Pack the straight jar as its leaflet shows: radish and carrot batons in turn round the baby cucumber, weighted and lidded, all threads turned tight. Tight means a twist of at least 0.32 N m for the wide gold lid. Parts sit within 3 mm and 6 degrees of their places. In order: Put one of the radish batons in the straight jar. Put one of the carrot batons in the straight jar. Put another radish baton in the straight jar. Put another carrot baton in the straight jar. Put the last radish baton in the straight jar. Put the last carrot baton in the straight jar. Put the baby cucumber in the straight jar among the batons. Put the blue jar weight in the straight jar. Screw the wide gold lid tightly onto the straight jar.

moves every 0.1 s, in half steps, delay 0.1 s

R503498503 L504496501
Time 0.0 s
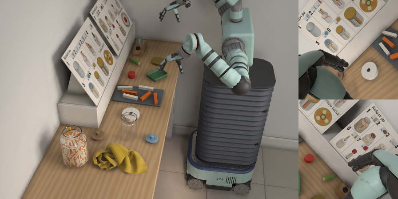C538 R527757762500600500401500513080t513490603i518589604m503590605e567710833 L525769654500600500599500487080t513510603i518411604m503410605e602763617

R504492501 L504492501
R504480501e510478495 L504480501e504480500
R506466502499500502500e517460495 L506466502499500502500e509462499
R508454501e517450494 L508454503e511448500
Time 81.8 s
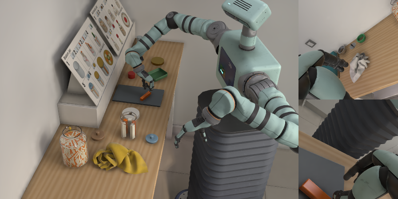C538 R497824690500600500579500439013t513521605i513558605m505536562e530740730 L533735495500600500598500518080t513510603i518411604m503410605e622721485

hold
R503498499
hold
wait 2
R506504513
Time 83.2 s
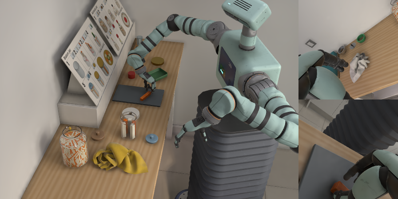C538 R500835700500600500580500440013t513521605i513558605m505536562e532746730 L533735495500600500598500518080t513510603i518411604m503410605e622721485

R502512501
hold
R502500501
hold
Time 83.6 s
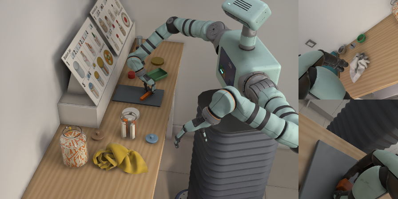C538 R500837700500600500580500440013t513521605i513558605m505536562e532747729 L533735495500600500598500518080t513510603i518411604m503410605e622721485

hold
Rt500504500i500497500
R502502501t500506500i500495500
hold
Rt500506500i501494500
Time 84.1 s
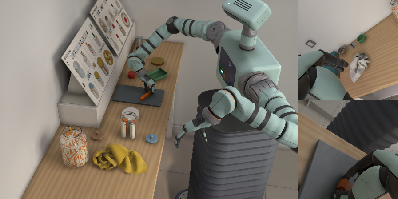C538 R500837700500600500580500440010t513523605i512556606m505536562e532747729 L533735495500600500598500518080t513510603i518411604m503410605e622721485

Rt500506500i501493500
Rt500506500i501493500
Rt500503499i500496499
Rm500500499
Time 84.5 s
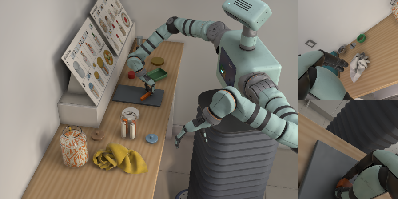C538 R500837700500600500580500440005t513526605i513553606m505536562e532747729 L534735495500600500598500518080t513510603i518411604m503410605e622721485

hold
hold
hold
R497496501506500496500
R496486499512500492500
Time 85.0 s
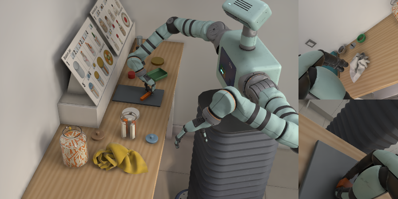C538 R500837700501600500580499440005t513527605i513553606m505536561e531747728 L534735495500600500598500518080t513510603i518411604m503410605e622721485

R494474493517500487500
R493464489523500485500
R494458487526500482500
R494456487529500479500
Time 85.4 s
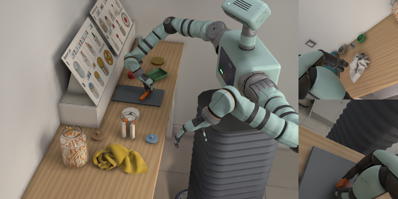C538 R499831699511598515580500440005t513526605i513553606m505536561e525744724 L533735495500600500598500518080t513510603i518411604m503410605e622721485

R490458486527500480500
R490460486523500483500
R492462486519500484500
R492462486516500487500
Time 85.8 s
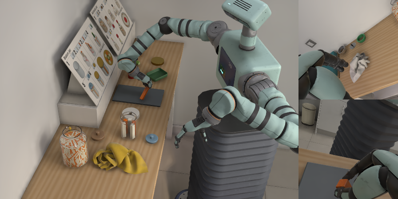C538 R497822696525591533580500440005t513526605i513553606m505536561e519741716 L533735495500600500598500518080t513510603i518411604m503410605e622721485

R490460486512502492500
R493458485509508493500
R493456478507520494500
R491458471504532495500
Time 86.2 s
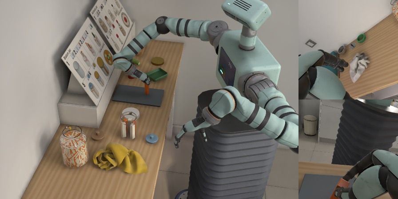C538 R495813693533586540577500436005t513526605i513552606m505536561e516737713 L533735495500600500598500518080t513510603i518411604m503410605e622721485

R490466464501546496500
R487474459500556500500
R486478457500562500500
R489478453500564500500
